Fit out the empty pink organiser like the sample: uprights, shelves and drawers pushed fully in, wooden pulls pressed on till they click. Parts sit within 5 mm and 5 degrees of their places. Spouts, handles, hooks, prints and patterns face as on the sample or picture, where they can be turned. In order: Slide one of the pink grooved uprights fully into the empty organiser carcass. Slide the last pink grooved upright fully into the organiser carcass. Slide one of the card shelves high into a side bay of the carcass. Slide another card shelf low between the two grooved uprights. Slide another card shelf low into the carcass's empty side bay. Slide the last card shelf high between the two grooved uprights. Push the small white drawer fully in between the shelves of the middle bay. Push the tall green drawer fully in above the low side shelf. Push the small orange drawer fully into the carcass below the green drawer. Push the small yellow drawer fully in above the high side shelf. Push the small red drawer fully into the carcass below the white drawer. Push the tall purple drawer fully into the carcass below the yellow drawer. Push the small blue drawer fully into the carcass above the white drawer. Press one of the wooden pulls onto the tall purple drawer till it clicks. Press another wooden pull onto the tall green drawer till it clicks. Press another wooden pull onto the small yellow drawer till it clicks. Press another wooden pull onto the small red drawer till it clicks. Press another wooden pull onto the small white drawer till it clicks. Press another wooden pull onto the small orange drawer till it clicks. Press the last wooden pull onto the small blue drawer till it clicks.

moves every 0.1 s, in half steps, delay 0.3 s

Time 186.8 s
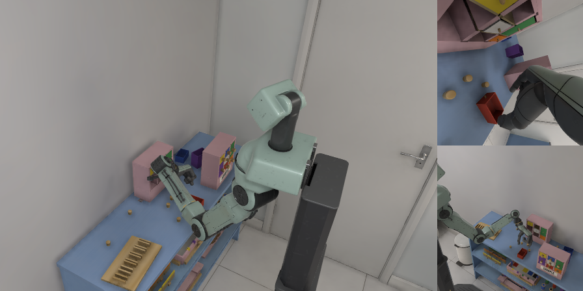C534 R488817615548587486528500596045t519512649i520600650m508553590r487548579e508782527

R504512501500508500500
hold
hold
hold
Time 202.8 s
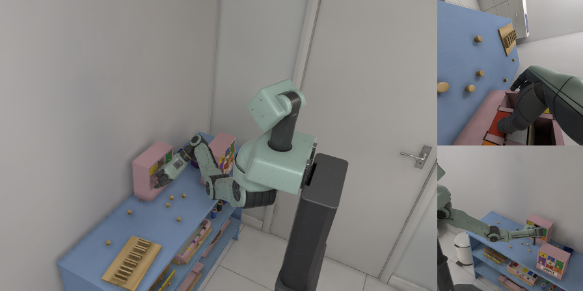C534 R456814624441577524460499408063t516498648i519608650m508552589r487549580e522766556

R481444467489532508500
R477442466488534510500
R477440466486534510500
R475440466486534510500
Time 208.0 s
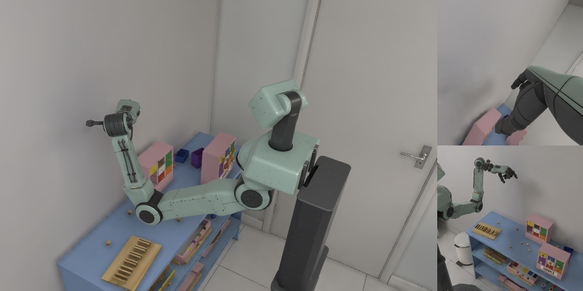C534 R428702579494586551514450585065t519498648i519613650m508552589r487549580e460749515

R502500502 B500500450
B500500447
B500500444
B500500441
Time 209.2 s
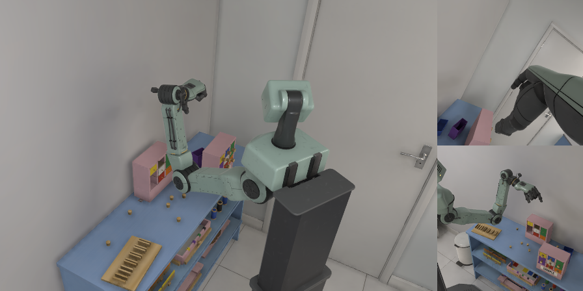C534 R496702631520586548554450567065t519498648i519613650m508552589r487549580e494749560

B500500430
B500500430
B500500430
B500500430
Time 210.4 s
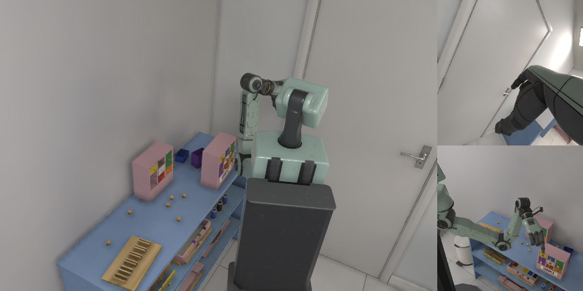C534 R601702639544586527584450522065t519498648i519613650m508552589r487549580e556749583

B500500449
B500500452
B500500455
B500500459
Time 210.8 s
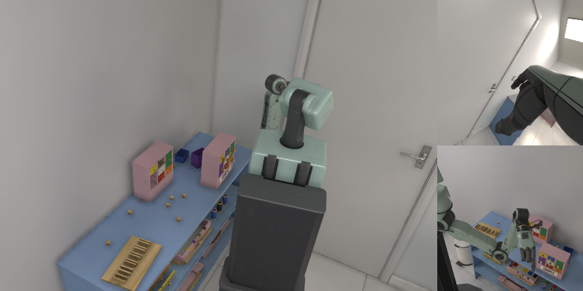C534 R628702629548586519586450507065t519498648i519613650m508552589r487549580e574749582

R498500500 B500500463
B500500467
B500500470
B500500475
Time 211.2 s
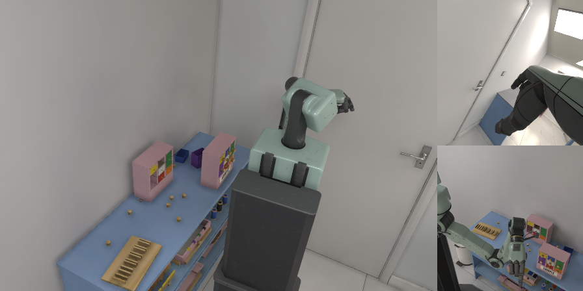C534 R648702618550586512586450496065t519498648i519613650m508552589r487549580e588749579

B500500479
R498500502 B500500483
B500500487
B500500492
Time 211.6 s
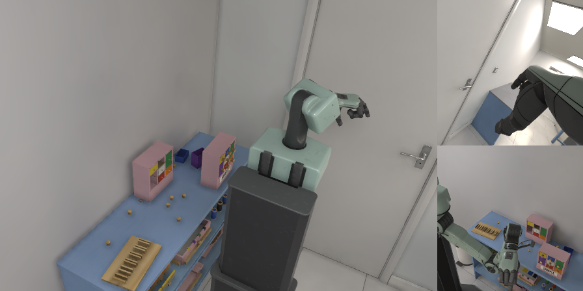C534 R660702610551586508586450488065t519498648i519613650m508552589r487549580e596749577

hold
B504500500
B513500501
B523500501
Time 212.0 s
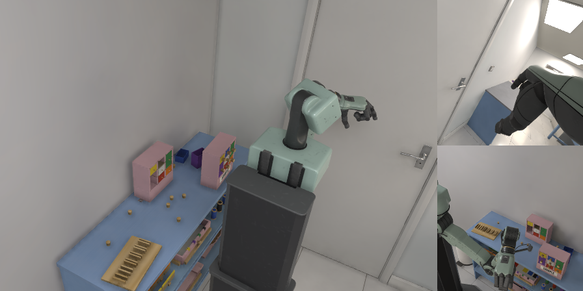C534 R664702607551586506585450485065t519498648i519613650m508552589r487549580e599749576

R505504509 B533500500
B541500500
B548500500
B553500501
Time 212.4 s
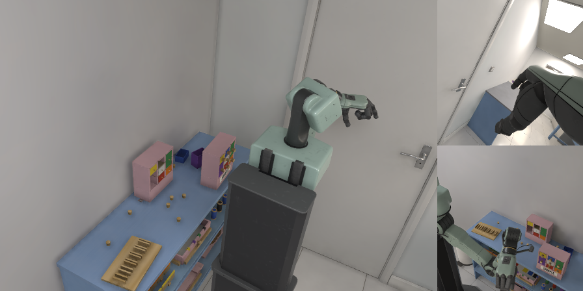C534 R667701612552585506585450485065t519498648i519613650m508552589r487549580e603749584

B557500501
B558500501
B558500500
B555500500
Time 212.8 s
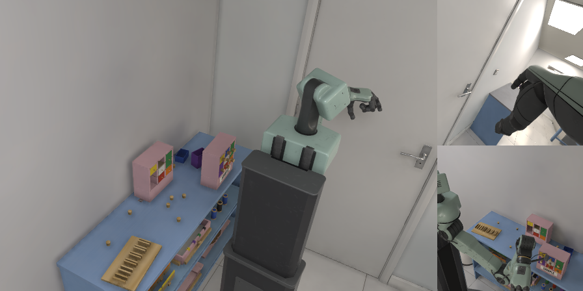C534 R680701635552585506585450485065t519498648i519613650m508552589r487549580e615749604

B551500501
B544500501
B536500500
B527500500
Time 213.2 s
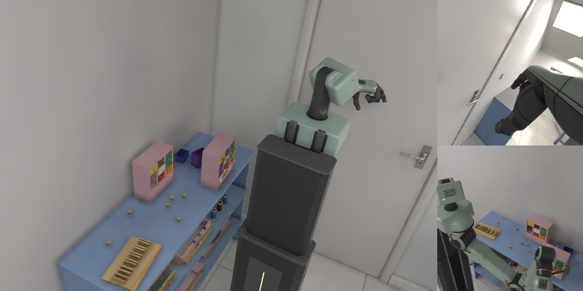C534 R692702654551586506585450486065t519498648i519613650m508552589r487549580e627749625

B518500500
B508500500
B502500503
B500500509
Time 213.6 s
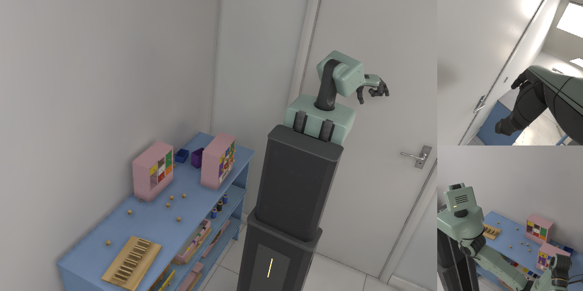C534 R699702667551586506585450486065t519498648i519613650m508552589r487549580e634749636

B501500516
B503500522
R499502504 B504500529
B504500535
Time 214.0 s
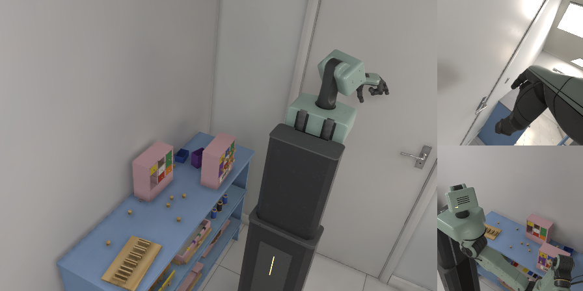C534 R697701669551586507585450487065t519498648i519613650m508552589r487549580e632749637

B504500541
R496498499 B505500546
B506500550
B507500555
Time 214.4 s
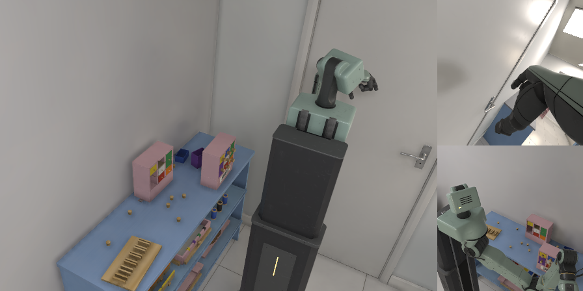C534 R685702680550586512586450495065t519498648i519613650m508552589r487549580e622749642

B507500559
B507500562
B507500564
B508501566
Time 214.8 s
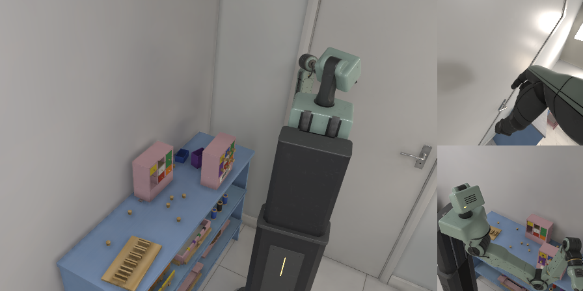C534 R662702695548586520586450509065t519498648i519613650m508552589r487549580e605749647

R498500500 B508501567
B508501567
B508501567
B508501567
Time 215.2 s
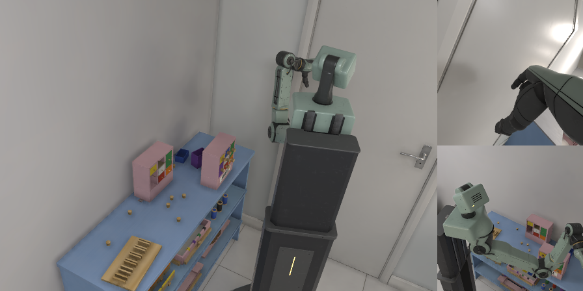C534 R630702708543586529582450526065t519498648i519613650m508552589r487549580e583749650

B507501565
B507501563
B507501560
B507500556
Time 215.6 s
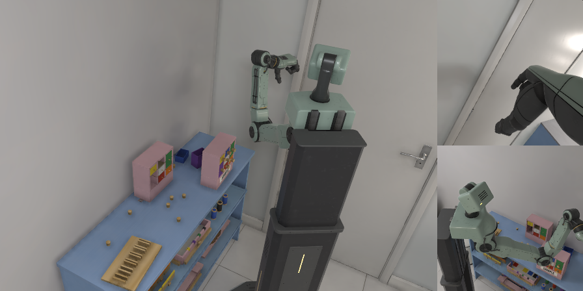C534 R595702715536586537575450543065t519498648i519613650m508552589r487549580e561749648

R502500500 B506500552
B506500549
B505500544
B504500538
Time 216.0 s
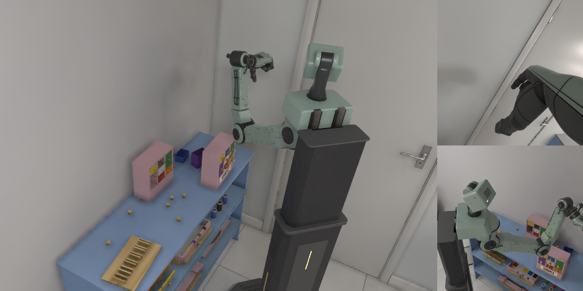C534 R564702714529586543566450555065t519498648i519613650m508552589r487549580e544749643

B503500532
B503500526
R504500501 B503500519
B502500512
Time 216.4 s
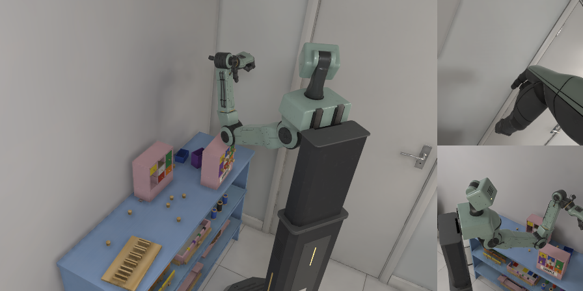C534 R542702710523585546559450563065t519498648i519613650m508552589r487549580e532749638

B500500506
R502498500
hold
hold
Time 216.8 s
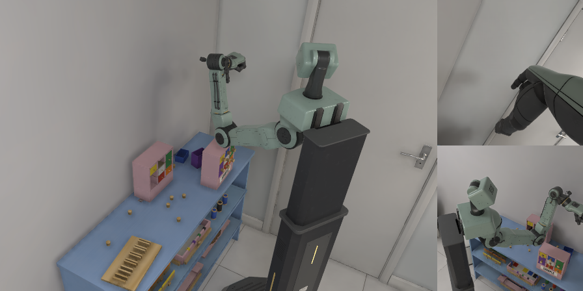C534 R534702708521586548555450567065t519498648i519613650m508552589r487549580e528749636

hold
hold
R500494500
R500480498e500482500
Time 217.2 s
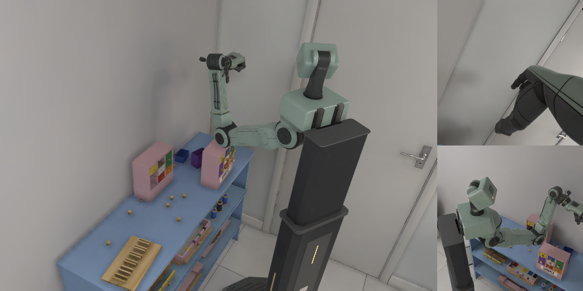C534 R534702708521586548555450567065t519498648i519613650m508552589r487549580e528749636

R500464498e500466500
R500454500e498454502
R500452500e497454504
R500458500e500458502
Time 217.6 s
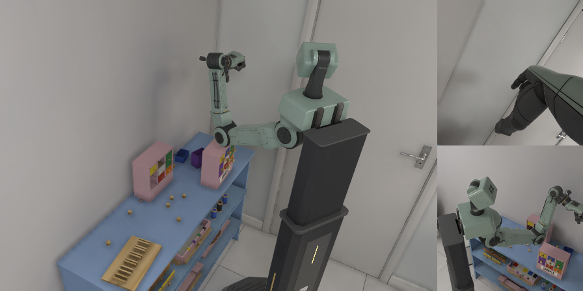C534 R534698708521586548555450567065t519498648i519613650m508552589r487549580e528745636

R500460500e500460500
R500462500e502462500
R502462500e500462500
R502464500e502464500
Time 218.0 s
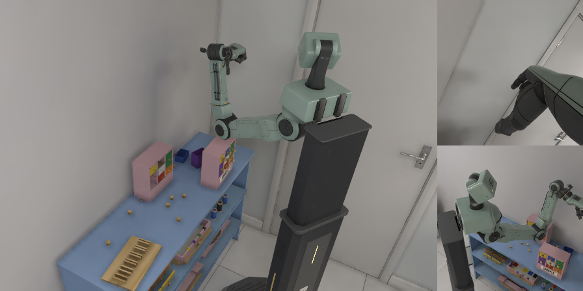C534 R534688708521586547555450567065t519498648i519613650m508552589r487549580e528735636

R500470500e503468496
R500484500e505482495
hold
hold
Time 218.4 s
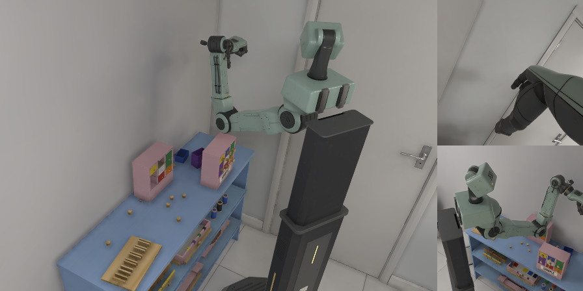C534 R534680708521586548555450567065t519498648i519613650m508552589r487549580e528727636

hold
hold
R494512497499498496500t500502500
R488528496497494492500t500505500i500497500
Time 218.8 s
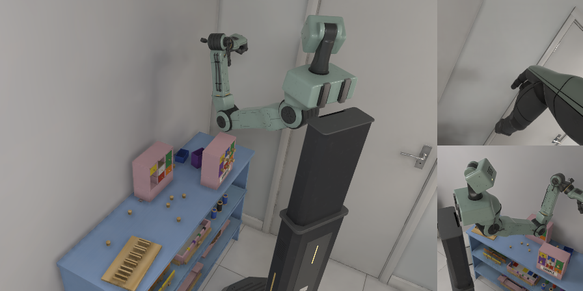C534 R534679708521586548555450567065t519498648i519613650m508552589r487549580e528726636

R479552495494488485500t500509500i500493500
R469574493493484479500t500510500i500490500
R465586491492482475500t500506500i500489500
R463590491492482473500t500505500i500496500
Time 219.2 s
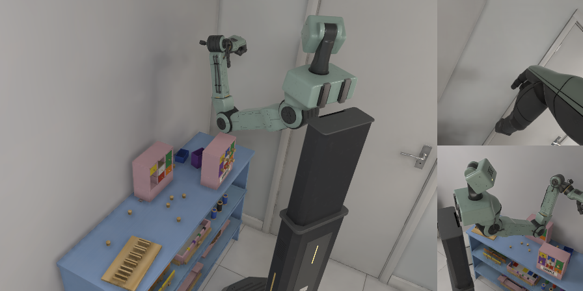C534 R532683708523585547551448569061t519502648i519611650m508552589r487549580e529731632

R463592489492480473500t500505500i500496500
R465594489490480474500t501506500i501496500r500500499
R465592489490480474500t500501500i500499500r500499500
R465592489490480474500t500503500i500497500r500499500
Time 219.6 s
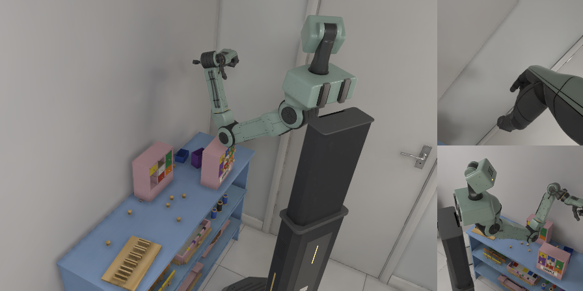C534 R525702706534583545530445578048t519510648i519601650m508552589r487549580e534745620

R465594489490478474500t500499500i500501500r500500501
R465594489492478475500
R466592487492480475500
R467592487490480474500
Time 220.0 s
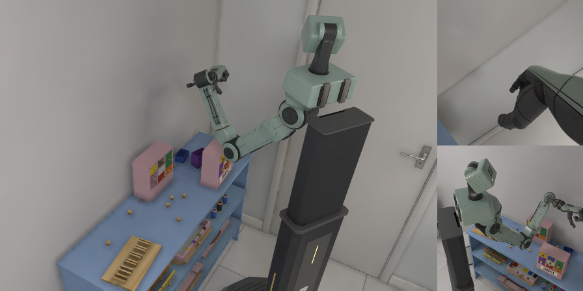C534 R517723703543578545506448585042t519514648i519598650m508552589r487548580e540756610

R467592487490478474500
R468594485492478475500r500500499
R470596486492478475500
R470594486489478476500
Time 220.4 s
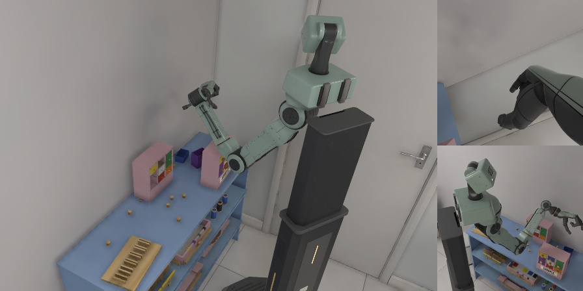C534 R510743701552572547482456588043t520513648i520599650m508552589r487548580e546762602

R470594486489478476500
R472594486492478475500
R472596486492478475500
R472596486489478476500
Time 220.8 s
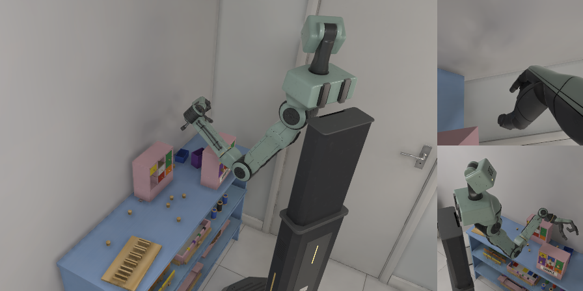C534 R503767697558563551457470585044t520513648i520599650m508552589r487548579e551766595

R472596484489478476500
R474596484491478477500
R478594487493480481500
R481584489492484485500
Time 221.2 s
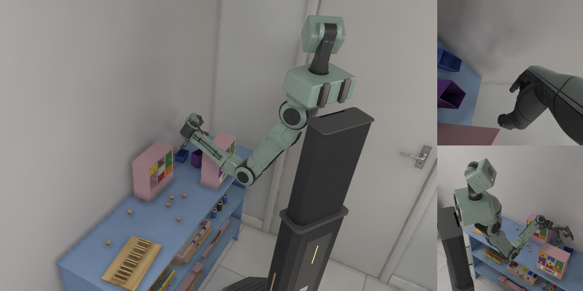C534 R497785695561556556441484580044t520513648i520599650m508552589r487548579e553768592

R489562492494488489500
R493538495497494495500
R498518498
hold
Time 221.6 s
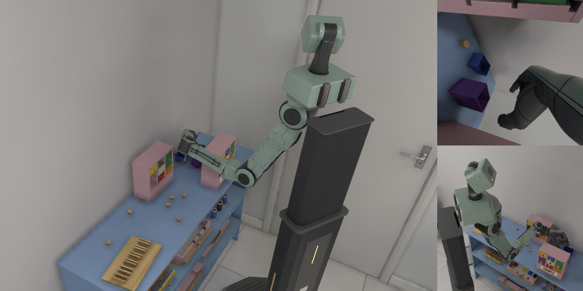C534 R493805692561550561430499572044t520513648i520599650m508552589r487548579e553768591

R500500500500498500500
hold
hold
R500498500
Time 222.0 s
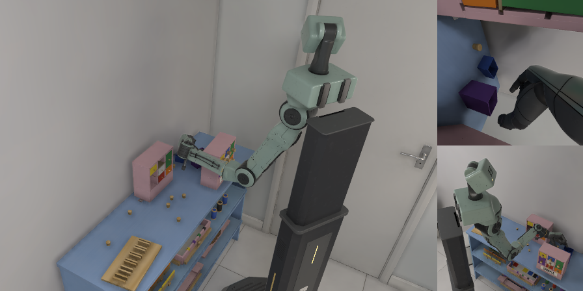C534 R492808692561550562429500570044t520513648i520599650m508552589r487548579e553768591

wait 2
R502508500500502500500
R502520500
R500532502
R500540502498502500500
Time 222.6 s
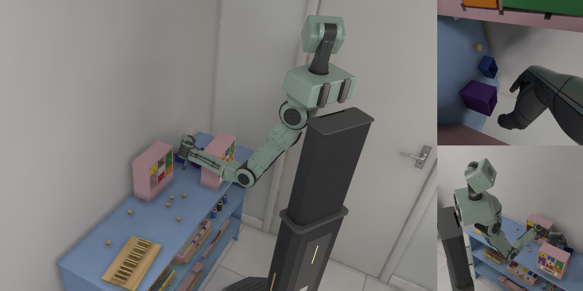C534 R492808692561550562429500570044t520513648i520599650m508552589r487548579e553768591

R500544502
R500544500500500502500
R500538500
R500530500
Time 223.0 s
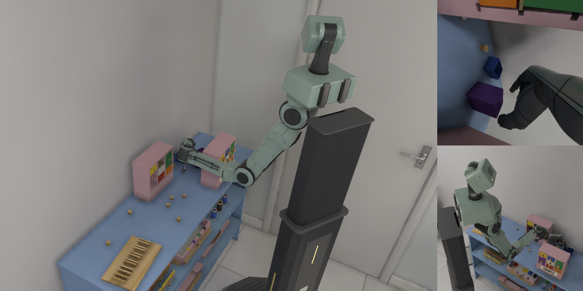C534 R492816692562550561430501571044t520513648i520599650m508552589r487548579e551767592

R500520500
R502514500
hold
hold
